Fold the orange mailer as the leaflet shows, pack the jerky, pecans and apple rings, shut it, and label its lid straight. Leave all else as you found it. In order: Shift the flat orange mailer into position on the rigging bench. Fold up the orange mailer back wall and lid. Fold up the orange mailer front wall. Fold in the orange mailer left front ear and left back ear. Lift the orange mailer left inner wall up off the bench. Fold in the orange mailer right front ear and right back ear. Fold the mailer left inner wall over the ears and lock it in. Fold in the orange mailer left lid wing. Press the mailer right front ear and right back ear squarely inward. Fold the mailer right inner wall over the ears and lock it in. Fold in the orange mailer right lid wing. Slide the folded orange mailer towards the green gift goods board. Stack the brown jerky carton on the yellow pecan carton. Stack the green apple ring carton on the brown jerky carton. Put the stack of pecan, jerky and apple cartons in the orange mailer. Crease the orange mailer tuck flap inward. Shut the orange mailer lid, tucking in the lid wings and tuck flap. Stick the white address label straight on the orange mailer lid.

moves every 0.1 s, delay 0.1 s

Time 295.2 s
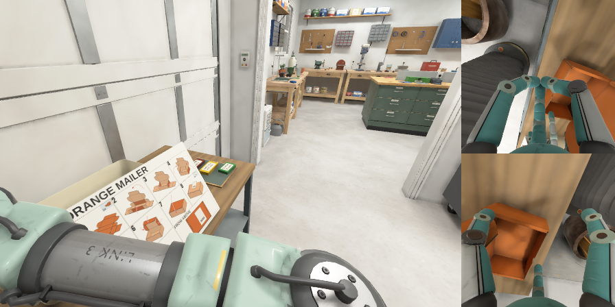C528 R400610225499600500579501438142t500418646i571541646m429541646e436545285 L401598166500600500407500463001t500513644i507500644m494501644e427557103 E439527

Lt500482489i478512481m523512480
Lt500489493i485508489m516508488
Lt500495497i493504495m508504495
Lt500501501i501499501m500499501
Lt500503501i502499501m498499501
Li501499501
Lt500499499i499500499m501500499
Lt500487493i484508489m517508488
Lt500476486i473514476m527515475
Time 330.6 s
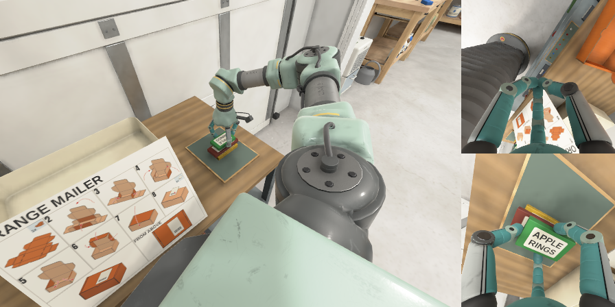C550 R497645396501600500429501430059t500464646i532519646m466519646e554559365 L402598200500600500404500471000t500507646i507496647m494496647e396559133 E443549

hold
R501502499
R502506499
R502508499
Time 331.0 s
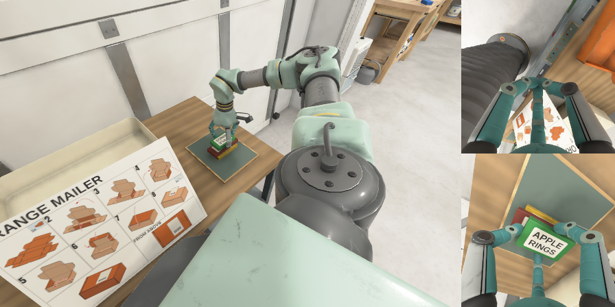C550 R497646396500600501429501430058t500464646i532519646m466519646e554559365 L402598200500600500404500471000t500507646i507496647m494496647e395559133 E443549

R502507499
R502504499
hold
hold
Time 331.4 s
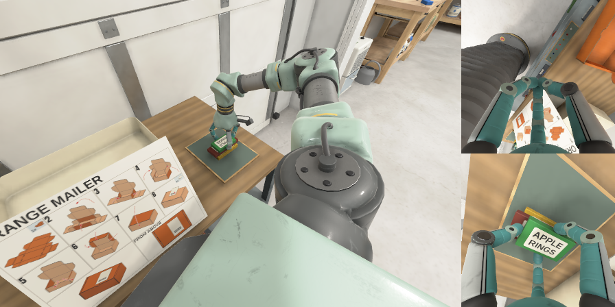C550 R497649396500600500429501430058t500464646i532519646m466519646e554560365 L402598200500600500404500471000t500507646i507496647m494496647e395559133 E443549

hold
Rt500503499i495498499m506498499
Rt500499500i499500500m501500500
Rt500498500i501501500m499501500
Rt500497500i502501500m498501500
Rt500496500i503502500m497502500
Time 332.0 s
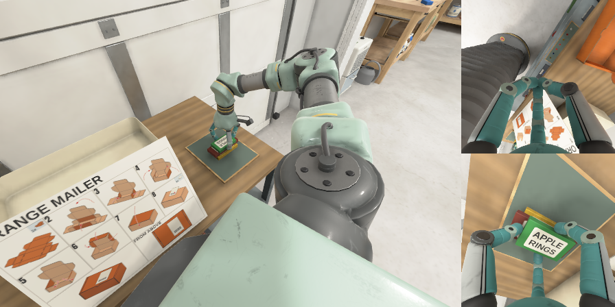C550 R497649396500600501429501430061t500463646i534519646m465520646e554560365 L402598200500600500404500471000t500507646i507496647m494496647e395559133 E443549

Rt500492500i507504500m493504500
Rt500484500i514508500m487508500
Rt500479500i518510500m483510500
Ri514508500
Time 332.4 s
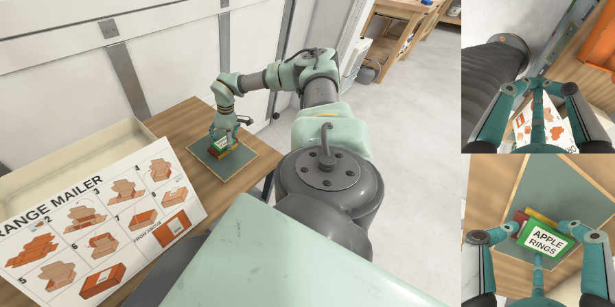C550 R497649396500600501429501430078t500453646i541524646m458524647e554560365 L402598200500600500404500471000t500507646i507496647m494496647e395559133 E443549

Rt500491500
hold
hold
hold
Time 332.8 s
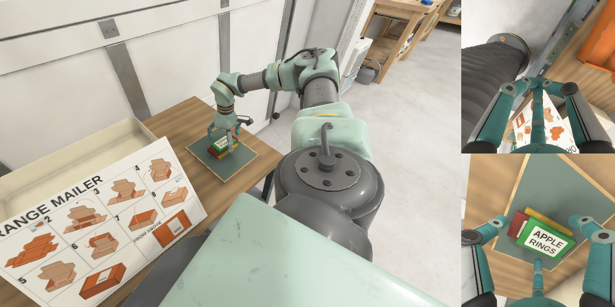C550 R497649396500600501429501430110t500437646i554531646m446531647e554560365 L402598200500600500404500471000t500507646i507496647m494496647e395559133 E443549

hold
R500495498
R500489498
R500485499500499500500
R501483499500498500500
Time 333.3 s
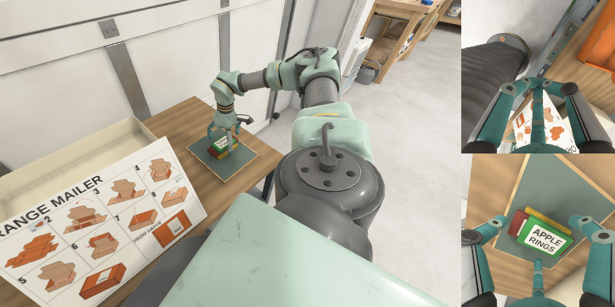C550 R497647396500600501429501430110t500437646i554531646m446531647e554560365 L402598200500600500404500471000t500507646i507496647m494496647e395559133 E443549

R501486498499494500500
R500489498500489500500
R500494498500485500500
R500496497500482500500
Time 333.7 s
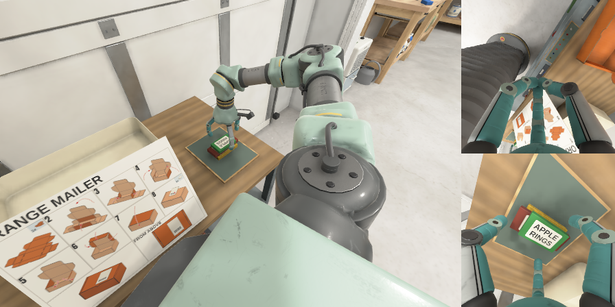C550 R497642396500600500436500423110t500437646i554531646m445531647e555558364 L402598200500600500404500471000t500507646i507496647m494496647e395559133 E443549

R500497497500481500500
R500497497500480500500
R500497498500480500500
R500497497500480500500
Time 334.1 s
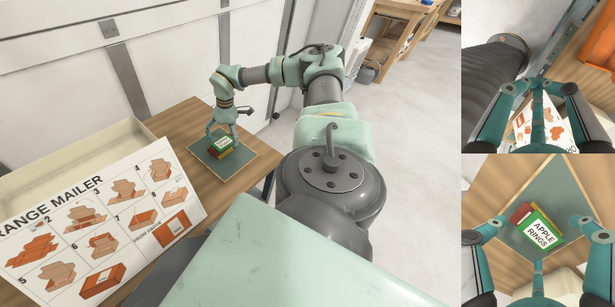C550 R497642395500600500457500410110t500437646i554531646m445531647e556558364 L402598200500600500404500471000t500507646i507496647m494496647e395559133 E443549

R500497497500480500500
R500497497500480500500
R500497497500480500500
R500498497500480501500
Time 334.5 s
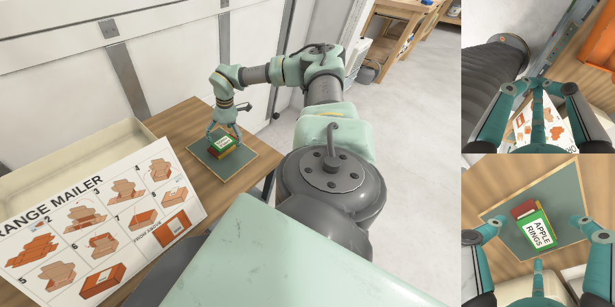C550 R497641395500600500485500401110t500437646i554531646m445531647e556558364 L402598200500600500404500471000t500507646i507496647m494496647e395559133 E443549

R500498497500480500500
R500498497500481500500
R500497497500481500500
R500497497500480500500
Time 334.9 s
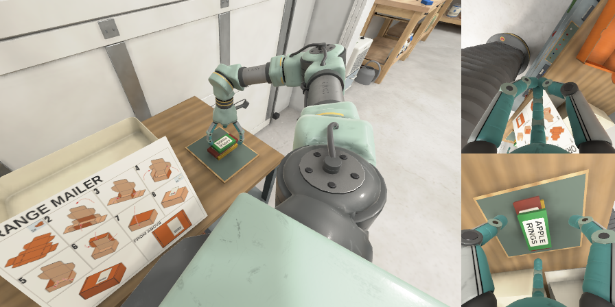C550 R497641394500600500508500400110t500437646i554531646m445531647e556558364 L402598200500600500404500471000t500507646i507496647m494496647e395559133 E443549

R500497497500480500500
R500497497500480500500
R500497497500480500500
R500497497500480500500
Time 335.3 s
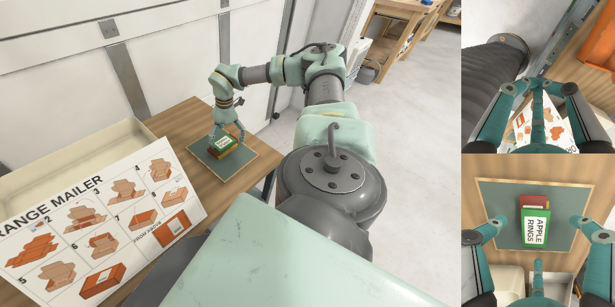C550 R497640393500600500533500406110t500437646i554531646m445531647e556558364 L402598200500600500404500471000t500507646i507496647m494496647e395559133 E443549

R500498497500481500500
R500498497500481500500
R500497497500480500500
R499497497500480501500
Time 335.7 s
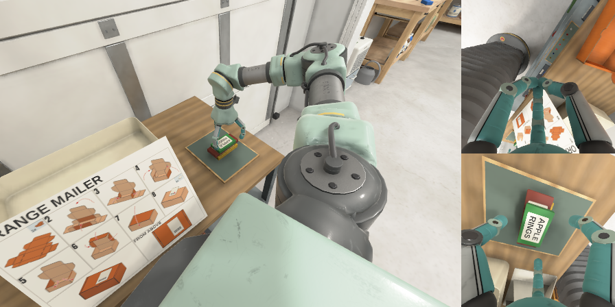C550 R496640393500600500556500417110t500437646i554531646m445531647e556557364 L402598200500600500404500471000t500507646i507496647m494496647e395559133 E443549

R500497498500484501500
hold
R500498499500497500500
hold
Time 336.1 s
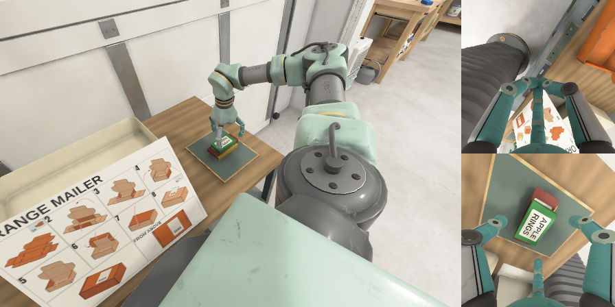C550 R496639392500600500570500429110t500437646i554531646m445531647e557557364 L402598200500600500404500471000t500507646i507496647m494496647e395559133 E443549

hold
hold
R501511498e495499502
R502524498
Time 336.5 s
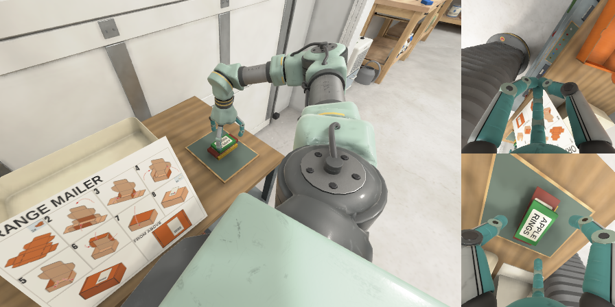C550 R496640392500600500570500429110t500437646i554531646m445531647e557557364 L402598200500600500404500471000t500507646i507496647m494496647e395559133 E443549

R502532499
R502532499
R501526499
R501519498
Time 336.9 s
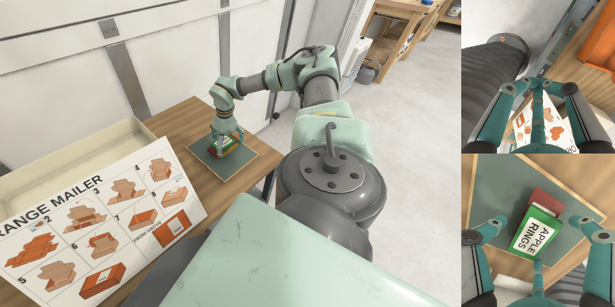C550 R496651392500600499570500429110t500437646i555531646m445531647e553559365 L402597200500600500404500471000t500507646i507496647m494496647e395559133 E443549

R501514498
R501511498501499500500
R501507499
hold
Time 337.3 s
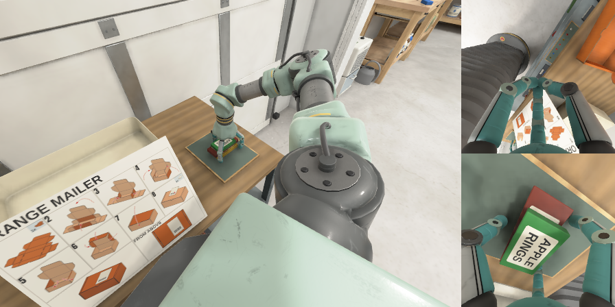C550 R497657392500600500570500429110t500437646i555531646m445531647e551562365 L402597200500600500404500471000t500507646i507496647m494496647e395559133 E443549

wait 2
Rt500511500i492495500m508495500
Rt500515500i489494500m511494500
Rt500512500i489494500m511494500
Rt500505500i489494500m511494500
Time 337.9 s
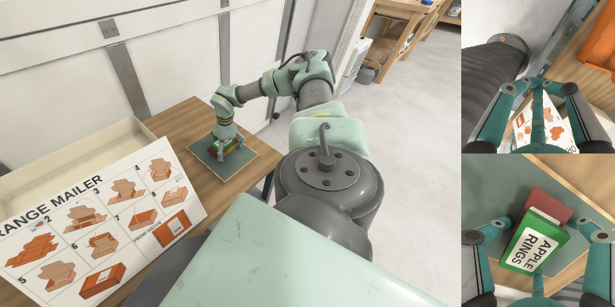C550 R497658392500600500571500429096t500446646i549528646m450529646e551562365 L402597200500600500404500471000t500507646i507496647m494496647e395559133 E443549

Ri489494500m511494500
Rt500502500i489494500m511494500
Rt500507500i496497500m509495500
Rt500512500i500499500m504497500
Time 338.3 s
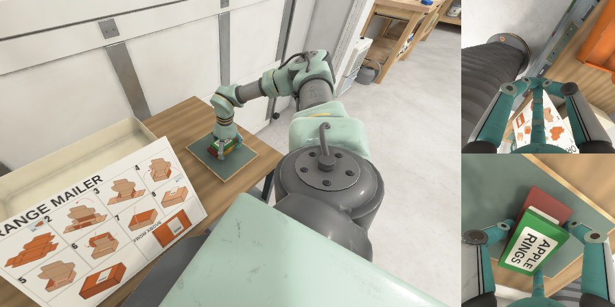C550 R497657392500600500571500429075t500451646i537522646m462523646e551562365 L402597200500600500404500471000t500507646i507496647m494496647e395559133 E443549

Rt500499500i502501500m504497500
Rt500502499i494496499m505496499
Rt500506499i488492498m510492498
Rt500513498i485490496m514491496
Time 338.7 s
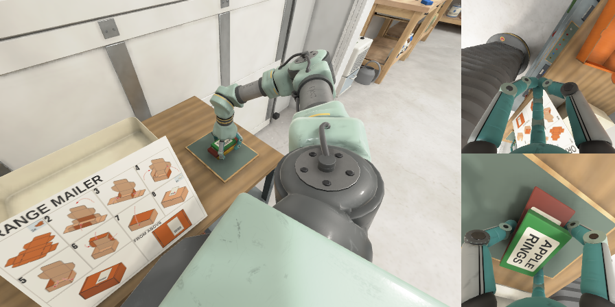C550 R497657392500600500571500429071t500453647i536522646m465522646e551562365 L402597200500600500404500471000t500507646i507496647m494496647e395559133 E443549

Ri489492497
R500499499t500516498i492492498m510491498
Rm506491498
Rt500514498i494491498m505490498
